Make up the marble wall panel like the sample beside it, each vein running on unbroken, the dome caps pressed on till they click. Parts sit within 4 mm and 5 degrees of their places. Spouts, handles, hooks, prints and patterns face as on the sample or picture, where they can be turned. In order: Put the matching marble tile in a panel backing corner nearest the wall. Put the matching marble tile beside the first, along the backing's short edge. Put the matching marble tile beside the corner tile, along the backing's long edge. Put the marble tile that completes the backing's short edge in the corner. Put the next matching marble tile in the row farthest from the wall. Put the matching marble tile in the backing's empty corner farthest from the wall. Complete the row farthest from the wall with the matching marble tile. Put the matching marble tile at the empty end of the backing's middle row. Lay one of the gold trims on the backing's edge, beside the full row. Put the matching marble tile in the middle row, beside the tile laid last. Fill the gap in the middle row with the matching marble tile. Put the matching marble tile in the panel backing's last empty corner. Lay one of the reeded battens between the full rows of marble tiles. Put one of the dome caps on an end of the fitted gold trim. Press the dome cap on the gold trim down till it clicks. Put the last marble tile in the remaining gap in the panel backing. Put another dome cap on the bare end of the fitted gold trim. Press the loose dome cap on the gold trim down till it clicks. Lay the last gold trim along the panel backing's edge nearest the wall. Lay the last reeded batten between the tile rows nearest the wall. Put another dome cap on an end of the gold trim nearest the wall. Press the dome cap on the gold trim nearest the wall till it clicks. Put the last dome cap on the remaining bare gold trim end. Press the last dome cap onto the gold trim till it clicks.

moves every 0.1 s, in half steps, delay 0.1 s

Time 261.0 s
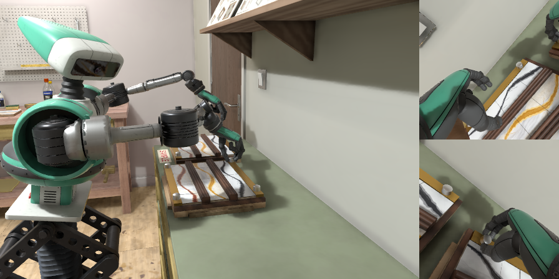C514 R516595557504600500597496522015t515532625i524562625m506562625r490542556l478541551e478544466 L499571620500600501401500511065t515493624i524413625m506413625r490460566l479460559e394541623

Rt500499500i500502500m500502500
Rt500498500i500502500m500503500
R500498500t500497500i500504500m500503500
R500492500t500496500i500502500r500499502l500500501
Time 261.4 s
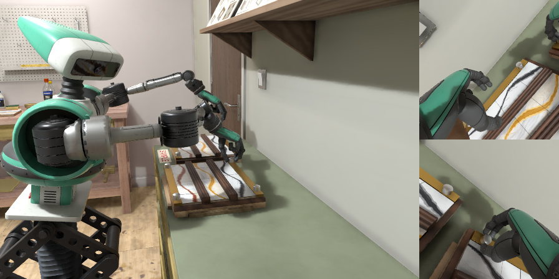C514 R515596557504600500597496522019t515531625i524564626m506564625r490542557l478542552e478544466 L499571620500600501401500511065t515493624i524413625m506413625r490460566l479460559e395541623

R500484500r500499504l501498503
R500478500r500499503l500499503
R500478500499500503500t500505500i500497500m501497500r500499508l501498506
R500484500497500505500t500507500i500494500m501495500l501499505
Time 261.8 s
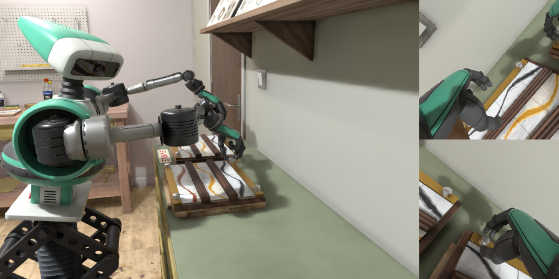C514 R516593557504600500597496523025t515527625i524567626m506567625r490541560l478540555e478543466 L499571620500600501401500511065t515493624i524413625m506413625r490460566l479460559e394541623

R500492500499500504500
R502498499499500504500t500505500i500494500m500495500
Rt500502500i500499500m500499500
R500502500t501505498i499497499m499498499r500500498l500500499
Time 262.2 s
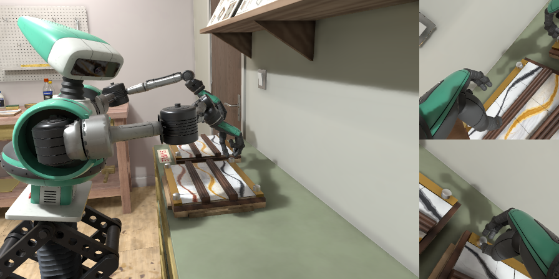C514 R516591557501600499597499523012t515534625i524561626m507561625r490541566l479539559e478542466 L499571620500600501401500511065t515493624i524413625m506413625r490460566l479460559e394541623

R500504500t500501500i500498500m500498500r500499500l500499500
R499510498t500503499i500497500m500498500l500500499e500498500
R499516498t500503500i500498500r500500498l500500498
R499518498t500499500i500500499m500499500r500501500l500500501
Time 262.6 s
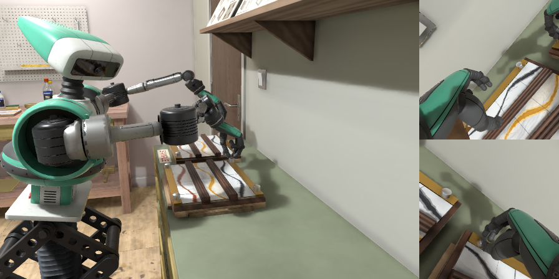C514 R516592557501600499597500523007t515537624i524558626m506559625r490540566l479539559e478543467 L499571620500600501401500511065t515493624i524413625m506413625r490460566l479460559e394540623

R497524497i500501500l500500501
R497530497m500499501r500500502
R495534497m500500502
Rt500501500m500501501r500499500
